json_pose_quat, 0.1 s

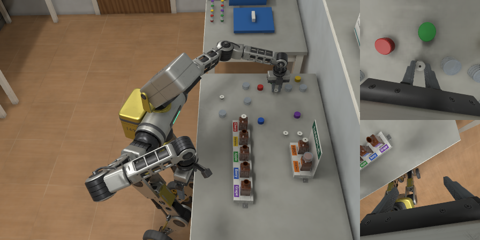R 281 -290 326, 0 0 -100, 0 -100 0, 110. L 442 566 21, 0 0 -100, 94 35 0, 23. Base. Camera 588 -893 1469, -30 58 -76, 92 37 -8
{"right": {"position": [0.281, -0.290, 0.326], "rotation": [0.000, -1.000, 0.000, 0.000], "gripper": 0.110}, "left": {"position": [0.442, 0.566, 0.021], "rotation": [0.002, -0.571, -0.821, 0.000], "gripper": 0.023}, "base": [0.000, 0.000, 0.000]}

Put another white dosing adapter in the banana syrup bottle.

{"left": {"position": [0.440, 0.554, 0.048], "gripper": 0.000}}
